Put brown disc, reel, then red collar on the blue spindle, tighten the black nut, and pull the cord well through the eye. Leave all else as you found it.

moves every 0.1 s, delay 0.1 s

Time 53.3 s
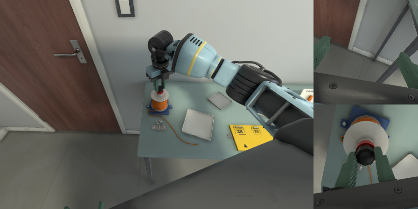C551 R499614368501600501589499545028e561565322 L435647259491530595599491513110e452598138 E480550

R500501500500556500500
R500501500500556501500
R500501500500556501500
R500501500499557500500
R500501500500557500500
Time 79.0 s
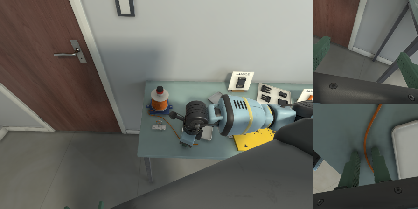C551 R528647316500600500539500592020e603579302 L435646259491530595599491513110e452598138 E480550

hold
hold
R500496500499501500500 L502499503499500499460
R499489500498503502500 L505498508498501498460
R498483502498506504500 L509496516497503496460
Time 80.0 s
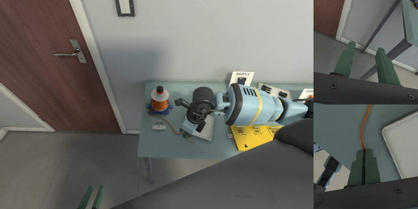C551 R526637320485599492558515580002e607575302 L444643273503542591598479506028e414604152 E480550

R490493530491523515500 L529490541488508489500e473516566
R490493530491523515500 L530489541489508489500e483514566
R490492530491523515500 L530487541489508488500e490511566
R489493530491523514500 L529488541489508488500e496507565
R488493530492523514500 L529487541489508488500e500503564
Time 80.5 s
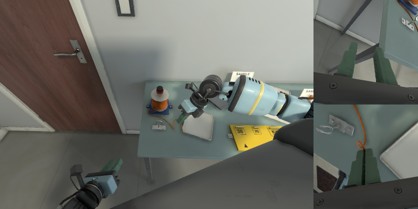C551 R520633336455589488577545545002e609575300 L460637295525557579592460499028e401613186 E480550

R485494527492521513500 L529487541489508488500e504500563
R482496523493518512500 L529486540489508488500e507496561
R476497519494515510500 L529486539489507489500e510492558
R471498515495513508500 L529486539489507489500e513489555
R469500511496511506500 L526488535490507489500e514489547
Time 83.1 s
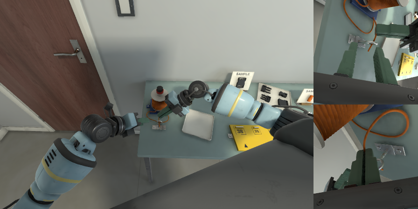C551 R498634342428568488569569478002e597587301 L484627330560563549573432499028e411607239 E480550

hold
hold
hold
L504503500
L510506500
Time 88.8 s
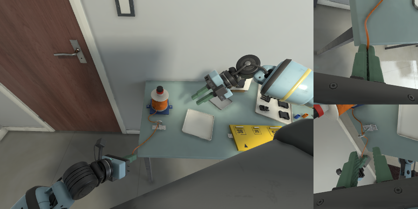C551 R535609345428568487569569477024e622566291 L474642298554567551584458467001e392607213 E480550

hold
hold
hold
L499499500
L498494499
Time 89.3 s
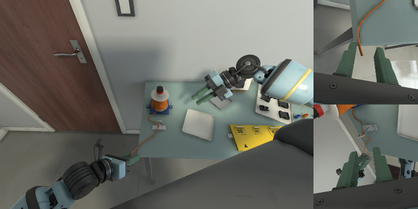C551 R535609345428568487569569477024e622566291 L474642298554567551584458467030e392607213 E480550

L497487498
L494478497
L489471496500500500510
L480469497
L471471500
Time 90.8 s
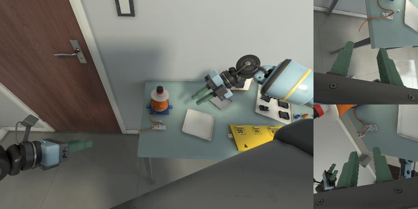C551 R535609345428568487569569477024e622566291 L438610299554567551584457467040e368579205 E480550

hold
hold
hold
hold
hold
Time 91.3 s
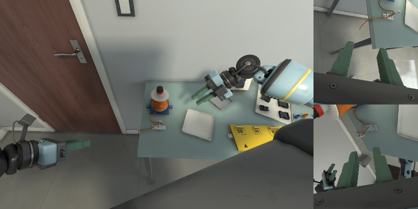C551 R535609345428568487569569477024e622566291 L437609299554567551584457468040e367578205 E480550

hold
hold
hold
hold
hold
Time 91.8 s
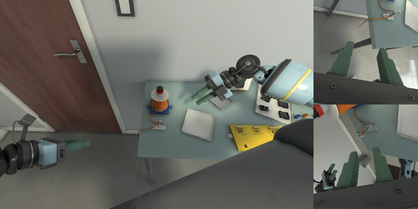C551 R535609345428568487569569477024e622566291 L437609299554567551584457468040e367578205 E480550

hold
hold
hold
R499500500500500500503
R494502500499503498500
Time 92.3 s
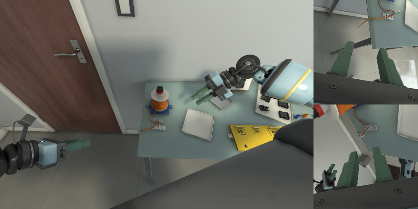C551 R535609345428568487569569477024e622566291 L437609299554567551584457468040e367578205 E480550

R488505498498506495500
R477509496496512491500
R468512495494517488500
R462514493494520485500
R460514493494522484500
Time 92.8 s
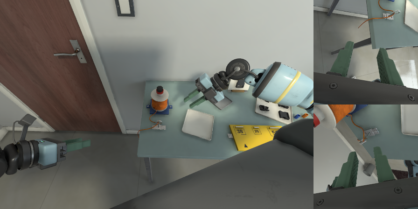C551 R526613344435576494572558462027e618568294 L437609299553567551584457468040e367578205 E480550

R460514493493523484500
R460515492493523484500
R460515492493523484500
R460515491493523484500
R461515491493523484500
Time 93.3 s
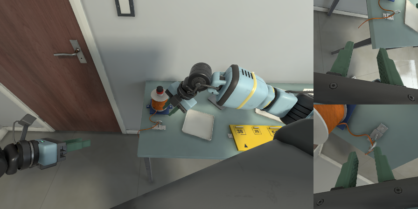C551 R504621339461592505563531429027e597577307 L437609299553567551585458468040e367578205 E480550

R462515490493522485500
R466517491493521485500
R470520491493520486500
R477520493495516489500
R484516495497512492500
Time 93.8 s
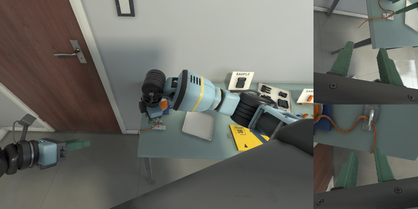C551 R485630334490599503535506407027e565583314 L437609299553567551585458468040e367578205 E480550

R491510497498508495500
R495506498498504497500
hold
R499501500
hold
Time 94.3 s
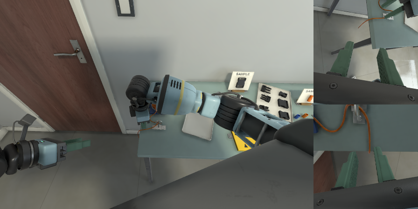C551 R480635332500600499523499403027e555584313 L437609299554567551584457468040e367578205 E480550

hold
R501505498500504500497
R501510497500508500500
R502517496501512500500
R502520496501514500496
R502519497500510500500e501506496
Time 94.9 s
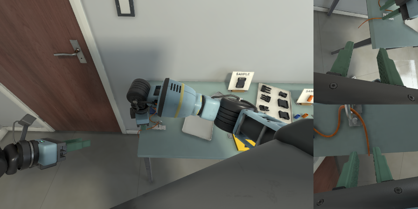C551 R481639331500600500513500401024e555586312 L437609299554567551584457468040e367578205 E480550

R501513499 L500499500
R500509500
R500506499500500500480
hold
hold
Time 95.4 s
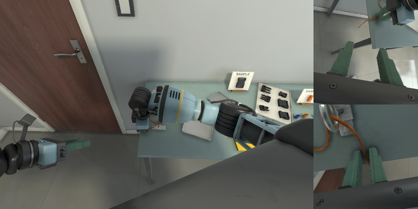C551 R481646330500600500504500400006e556589310 L437609299554567551584457468040e367578205 E480550

hold
R500500500500499500500
R501499498500495500500
R503497494500490500500
R505494489500480500500
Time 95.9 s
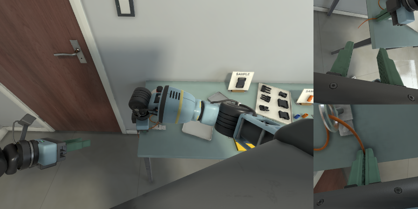C551 R481646330500600500507500400002e556589310 L437609299554567551584457468040e367578205 E480550

R507493485500472500500
R509493483500468500500
R511494483500466499500
R514495484500466499500
R516497485500466500500
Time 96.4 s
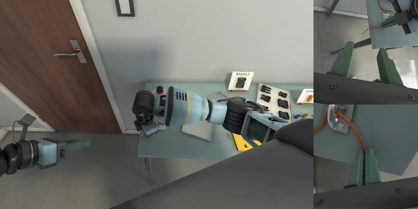C551 R485643323500600501554501416002e562586312 L437609299554567551584457467040e367578205 E480550

R518499487499466500500
R519500490499465500500
R521500493500465500500
R522501495500465500500e522488503
R523503497500466500500e521487503
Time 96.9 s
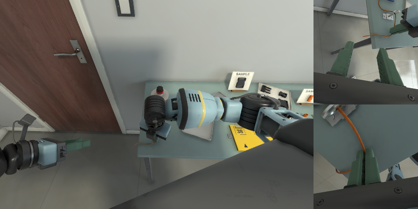C551 R495642316500600500594501465002e573582313 L437609299554567551584457467040e367578205 E480550

R522504500500466500500 L500500500
R522505503500466499500
R522506506500467499500
R520507507500470500500
R518507507500474500500
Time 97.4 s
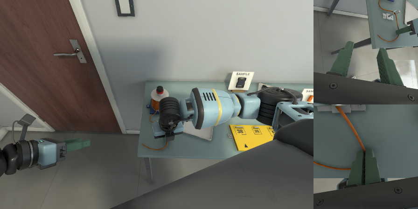C551 R507644317500600500596500527002e584576313 L437609299554567551584457468040e367578205 E480550

R512504505500482500500
R508503504500488500500
R504502502500493500500
R502501501500497500500
R501500501500499500500
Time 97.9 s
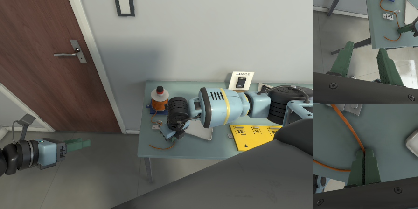C551 R514646319500600500583500555002e589574313 L437609299554567551584457468040e367578205 E480550

hold
hold
hold
R500500500500500500524
hold
hold
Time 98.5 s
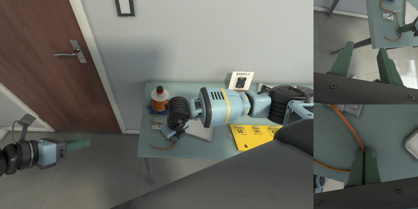C551 R514646319500600500583500556005e589574313 L437609299554567551584457468040e367578205 E480550

hold
hold
hold
R500497500
R500492500
R501483501501500500500
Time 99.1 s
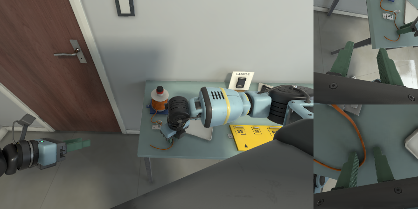C551 R514645319500600500583500556026e589574313 L437609299554567551584457468040e367578205 E480550

R503475502502500501500
R508469504505500504514e517482499
R514468509509500506500
R520467514513500508500
R524467517515500510500
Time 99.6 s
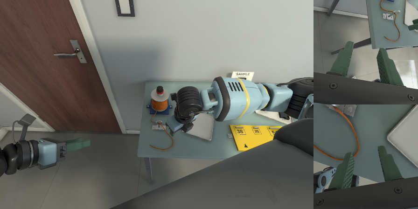C551 R518631323493599510583500556040e597567312 L437609299554567551584457467040e367578205 E480550

R525469516515500510500
R521473514514500509500
R515480510510500507500
R510487507507500504500
R505494504504500502500
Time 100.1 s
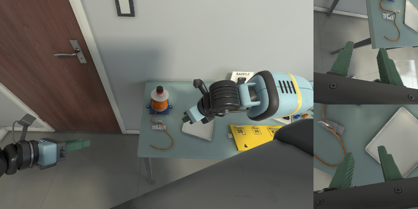C551 R529617330477592533583500556040e616557301 L437609299554567551584457467040e367578205 E480550

hold
R500499500
hold
R500500500
hold
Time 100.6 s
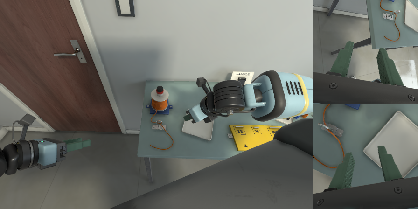C551 R529616330476591535583500556040e618556299 L437609299554567551584457468040e367578205 E480550

hold
hold
hold
hold
hold
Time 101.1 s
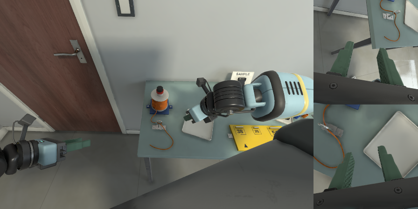C551 R529616330476591535583500556040e618556299 L437609299554567551584457468040e367578205 E480550

hold
hold
hold
hold
hold
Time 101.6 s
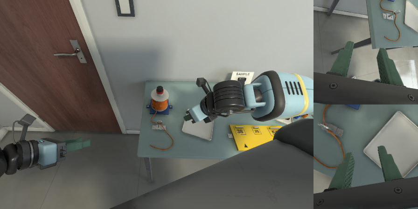C551 R529616330476591535583500556040e618556299 L437609299554567551584457468040e367578205 E480550

done
